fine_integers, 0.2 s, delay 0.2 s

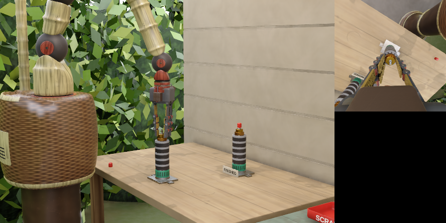R 381 -274 201, -1 1 -100, -50 87 1, 34. Base. Camera -653 -1913 581, 54 83 -15, 84 -54 -1
38083,-27367,20065,8053,-30298,-109,3448,0,0,0

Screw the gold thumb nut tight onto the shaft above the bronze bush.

38060,-27403,20062,20349,-23919,-167,3451,5,3,-1
